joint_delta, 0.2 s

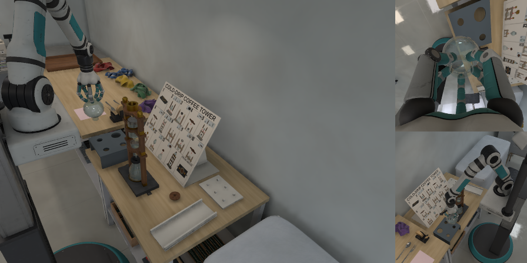R joints -53 24 118 0 38 125, 341 370 393, 1 1 -100, 31 -95 0, 43, tips 0 -28 146, 27 -9 147, 17 25 146, -17 24 146, -28 -9 146. Torso joints 882. Base. Camera 20 -925 1012, 52 66 -54, 81 -59 6

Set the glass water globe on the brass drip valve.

R521411566499527480485t500521490i470509482m483475483r517477484l529509483 B500500500
